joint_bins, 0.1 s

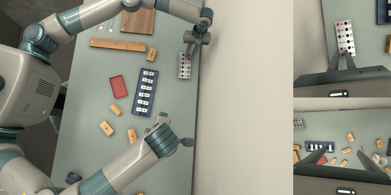R joints 120 7 -102 64 -60 97 -125, 664 -6 1085, 0 0 -100, 0 -100 0, 128. L joints 100 45 -114 49 122 -79 -79, 747 481 837, 6 -26 -96, -98 -21 0, 24. Torso joints 566. Base. Camera 613 16 1779, -4 16 -99, 96 29 1

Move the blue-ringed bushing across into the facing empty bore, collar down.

128 128 128 128 128 128 128 255 128 128 128 127 128 128 127 48 128 128 128 128
